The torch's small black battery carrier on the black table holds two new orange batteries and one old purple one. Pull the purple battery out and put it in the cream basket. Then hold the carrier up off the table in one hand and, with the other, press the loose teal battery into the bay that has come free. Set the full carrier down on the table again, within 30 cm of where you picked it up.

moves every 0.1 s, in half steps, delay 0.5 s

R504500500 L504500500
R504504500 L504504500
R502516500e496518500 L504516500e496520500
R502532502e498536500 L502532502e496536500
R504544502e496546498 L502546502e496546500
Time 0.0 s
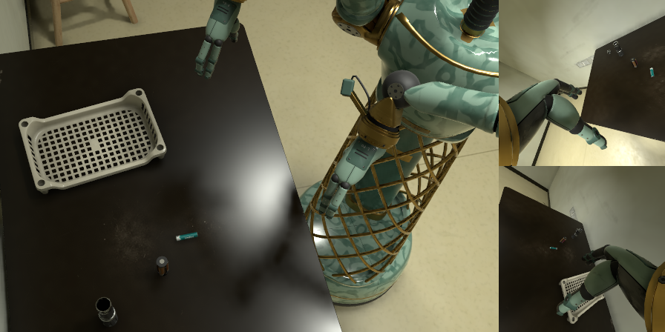C561 R502721430500600500449500414081t513490603i518589604m503590605e547650423 L553722364500600500551500586081t513510603i518411604m503411605e616665362

R504552500e490546499 L504554500e494548499
R502548500e492544499 L504548500e496546498
R502540500e496542500 L504542500e498544500
R504538502e498542498 L504540500e498542500
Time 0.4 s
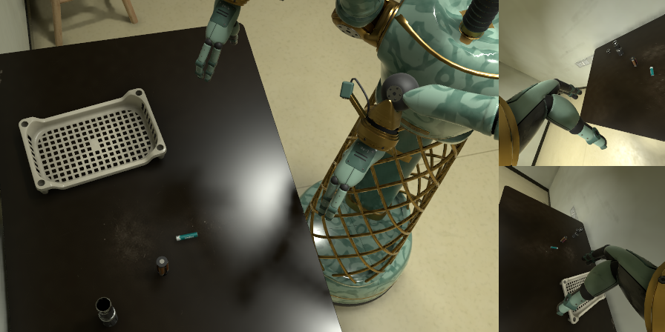C561 R503724430500600500449500414081t513490603i518589604m503590605e547651423 L553725364500600500551500586081t513510603i518411604m503411605e616666361

R504538502e498542498 L504538500e498542500
R504540500e498542498 L502538502e496544500
R502534500e500542498 L502534502e498542502
R502522500e504536497 L502522500e500534502
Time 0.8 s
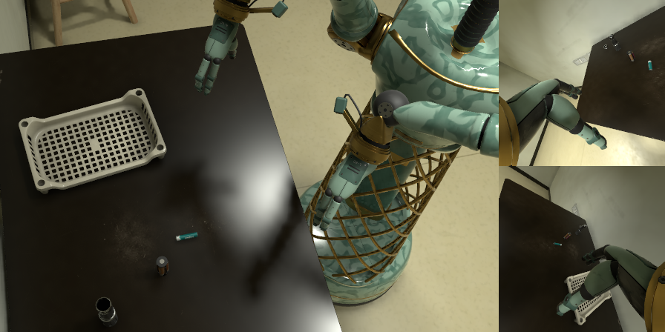C561 R502735430500600500449500414081t513490603i518589604m503590605e546661423 L553735364500600500551500586081t513510603i518411604m503411605e615676361

L504508500
hold
hold
hold
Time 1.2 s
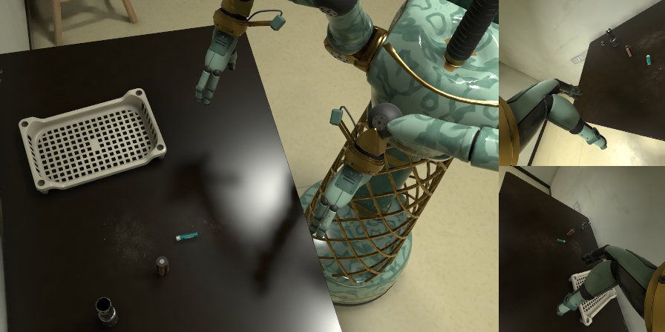C561 R503744430500600500449500414081t513490603i518589604m503590605e546670423 L553744364500600500551500586081t513510603i518411604m503411605e615685361

hold
R494504481498504498500t500506501i500494501m500493500 L500504496512492503500t500495501i500505501m500505500
R487508460495508495500t500512501i500488501m500488500 L497508492525482509500
R479510439493512493500t500512501i500487501m500488500 L494510487535472512500t500495501i500505501m500505500
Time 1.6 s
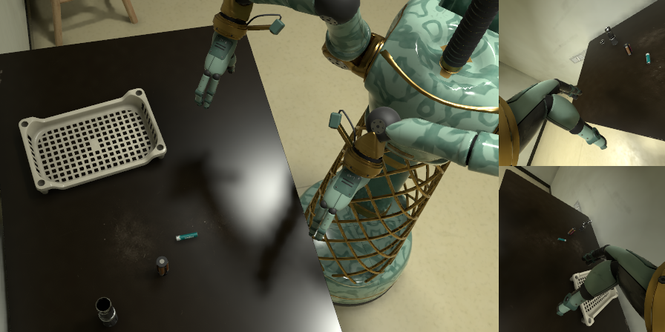C561 R503745430500600500449500414081t513490603i518589604m503590605e548674423 L553746364500600500551500586081t513510603i518411604m503411605e616689362

R475514424491514491500t500512500i500489500m500488500 L494512485543466513500t500495501i500503501m500501500
R472516418489516491500t500511500i500489500m500488500 L494514485546462516500t500488501i500507501m500503500
R470516416487516490500t500504500i500499500m500499500 L494514487548462516500t500496501i500502500m500501500
R468516413487516490500t501515499i500491499m500495499 L494514487548462516500t500492501i500505500m500504500
R468516413487516490500t500501500i500500499m500499500 L494516487548462516500t500506499i500496499m500501500
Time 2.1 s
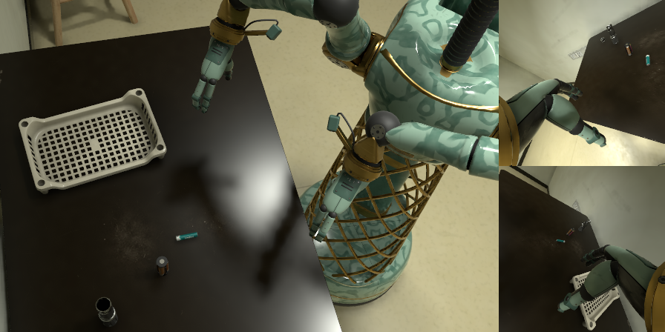C561 R501746426502600498447500415075t513496604i518582606m503583605e547675420 L553747364497600509546493589079t513507604i518415605m504414605e616690359

R468516413487518490500t501512498i500491499m500493499 L496516487548462516500
R468516413487518490500t500498500i500500501m500497500 L495516489548462518500m500499500
R468514413487518490500 L493516489548462518500
R468514413487518490500i500502500 L493518489548462516500
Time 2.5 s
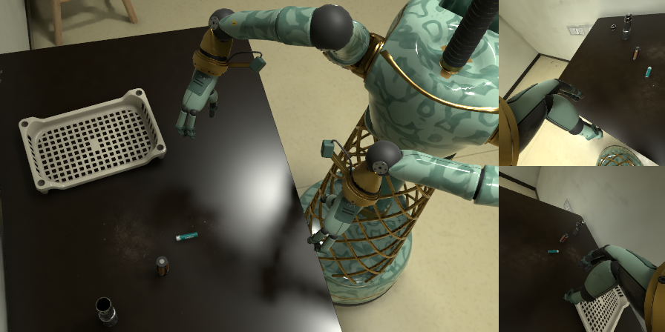C561 R494750408509599491437499422049t513508605i518570606m503570605e545681412 L550749361481590540523465591066t513498605i518421606m504417605e619697353

R468516413487516490500 L495518491548462516500
R470518416487516490500 L495518493548462516500
R474526418489516491500i500501500 L495518493548462516500
R479538423489516493500 L495516493548462516500
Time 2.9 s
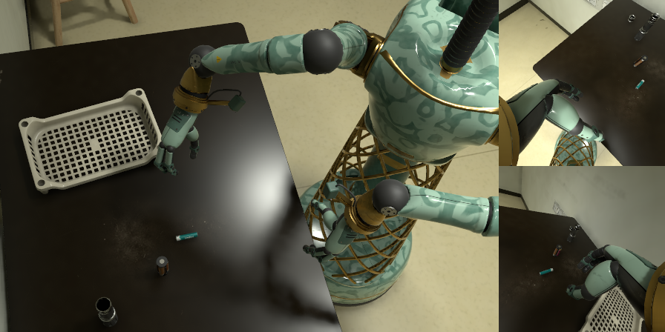C561 R487753388516597481428498430036t513517604i518564605m503566605e542687406 L547752359456567560504435575072t513503605i518418605m504418605e624705346

R491552444 L495516495547464514500
R504562466496504500500 L495514495541468513500
R508554483 L496512498531476512500
R507538493 L498508500521482509500
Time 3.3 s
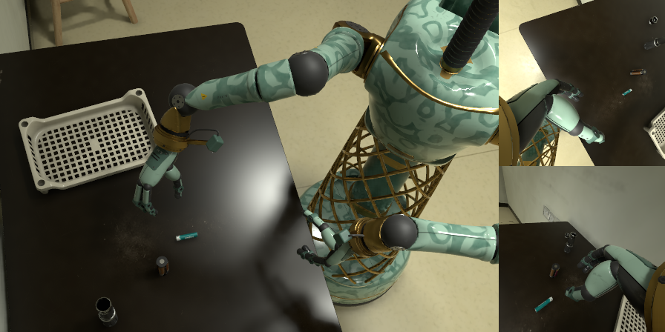C561 R480757371521594472421499438041t513513604i518566605m503566605e537696402 L544754357435540564496414550073t513504605i518417605m504418605e629714342

R506520499 L500502502512490503500
hold
L504500502
hold
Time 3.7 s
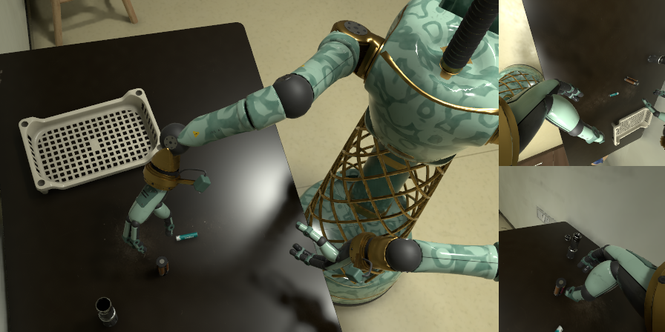C561 R476768356523591465416501445041t513513604i518567605m503566605e533707399 L541757355414508550497401511073t513504605i518417605m504418605e634723339

hold
hold
R506498503
R507498505 L505498505
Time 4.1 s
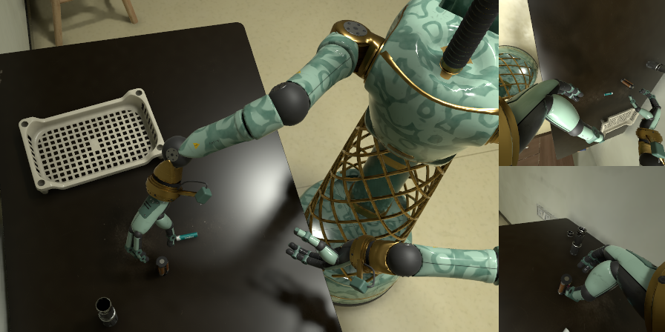C561 R477773354523591465416500446041t513513604i518567605m503566605e532710398 L541758354410500543500400500073t513504605i518417605m504418605e635726339

hold
R506498503
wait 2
R507514495
R509530489500498500500
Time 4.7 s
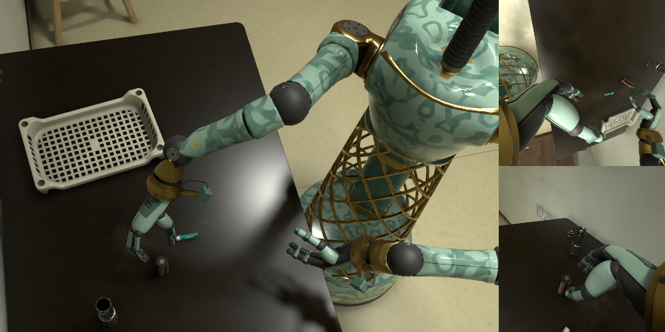C561 R477773355523591465416500446041t513513604i518567605m503566605e533710398 L541758354410500543500400500073t513504605i518417605m504418605e635726339

R509534489
R509530491
R511526491
R511524493
R508514497
